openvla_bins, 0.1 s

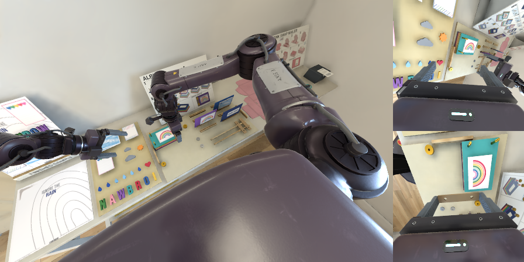R -110 5 666, 0 53 85, -51 -73 46, 99. L -340 59 570, 52 8 85, 55 -79 -27, 110. Base. Head -31 58. Camera 700, 0 -53 -85

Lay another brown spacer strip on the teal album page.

105 133 125 128 128 128 204 125 130 125 132 134 136 254 128 128 128 128 128
